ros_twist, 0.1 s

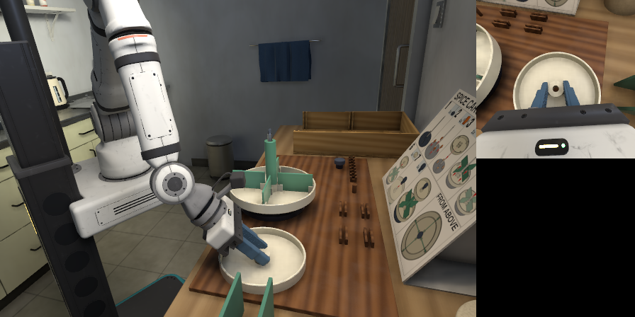R 103 -517 34, 51 -44 -74, -65 -76 0, 30. Base. Camera -226 -860 428, 60 71 -38, 74 -67 -8

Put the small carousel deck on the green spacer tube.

twist: {linear: {x: 0.000, y: -0.001, z: 0.040}, angular: {x: 0.00, y: 0.00, z: 0.00}}
gripper: {position: 0.000}
cmd_vel: {linear: {x: 0.000, y: 0.000}, angular: {z: 0.00}}
